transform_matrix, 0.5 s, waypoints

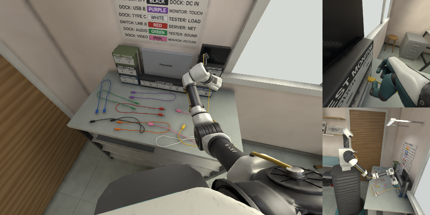R 572 -453 942, 45 -22 -87, -44 -90 0, 13, tips 17 27 107, 18 67 108, 7 43 74, -10 40 66, -22 39 60. Base. Head -13 52. Camera 71 -20 1490, 58 -13 -80, -22 -98 0
matrix: 0.779 -0.439 0.447 0.572 -0.382 -0.898 -0.216 -0.453 0.496 -0.003 -0.868 0.942; gripper: 0.013; thumb: 0.017 0.027 0.107; index: 0.018 0.067 0.108; middle: 0.007 0.043 0.074; ring: -0.010 0.040 0.066; little: -0.022 0.039 0.060
base: 0.000 0.000 0.000
head: -0.222 0.915

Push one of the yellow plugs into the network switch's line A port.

matrix: 0.779 -0.438 0.448 0.587 -0.380 -0.899 -0.218 -0.458 0.498 0.000 -0.867 0.915; middle: 0.007 0.043 0.075; little: -0.021 0.039 0.060
head: -0.223 0.914
